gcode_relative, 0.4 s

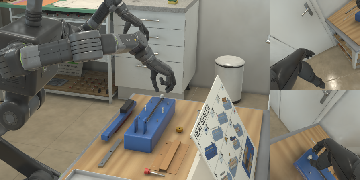R 573 7 121, 0 0 -100, 98 19 0, 24, tips 15 27 125, 24 66 126, 6 66 126, -10 40 66, -21 39 60. L 386 428 195, 0 0 -100, -100 0 0, 96, tips 15 12 123, 21 -106 124, 4 -106 125, -13 -107 122, -28 -104 102. Base. Camera 736 -1506 753, -16 91 -39, 98 17 -1

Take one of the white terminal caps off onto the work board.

T1 G91 G1 X-0.5 Y0.9 Z-21.5 A0.0 B0.0 C0.0 S19.6
T1 M100 (thumb) 0.6 3.7 0.3
T1 M100 (index) 0.0 -3.9 0.0
T1 M100 (middle) 0.0 -3.2 -0.1
